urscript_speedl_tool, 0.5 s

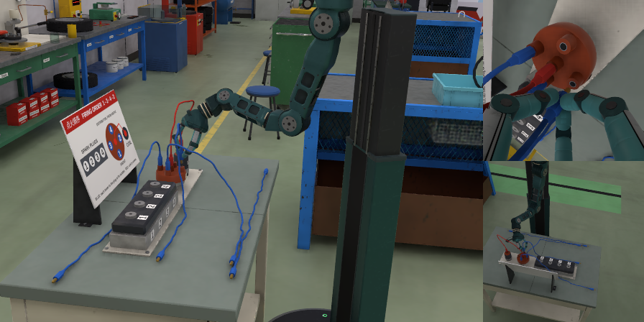R -187 667 1915, -35 88 -33, 94 30 -18, 7, tips 0 -15 152, 4 2 148, -14 8 152. Base. Camera 1659, 1 34 94, 100 -3 0

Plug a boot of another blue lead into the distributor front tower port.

speedl(in_tool([0.004, 0.005, 0.014, -0.03, -0.03, 0.02]), a=5)
rq_move(255)
set_thumb([0.000, -0.004, 0.002])
set_index([0.006, 0.004, 0.004])
set_middle([-0.005, 0.003, 0.004])
set_base([0.000, 0.000, 0.000])
